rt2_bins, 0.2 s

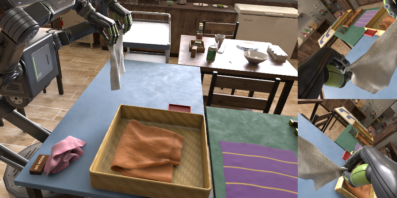R 445 1 323, 18 0 -98, 98 6 18, 0, tips 17 43 122, 21 57 125, 4 58 125, -12 53 122, -28 55 109. L 456 214 320, 16 -6 -99, -92 36 -17, 0, tips 15 -43 122, 21 -58 125, 4 -57 124, -12 -54 122, -28 -57 109. Base. Camera 732 -1010 667, -8 85 -52, 99 13 5

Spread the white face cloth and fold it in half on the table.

0 128 126 128 128 128 128 255 128 128 128 128 128 128 128 128 128 128 128 128 128 128 128 128 126 128 128 128 128 255 128 128 128 128 128 128 128 128 128 128 128 128 128 128 128 128 128 128
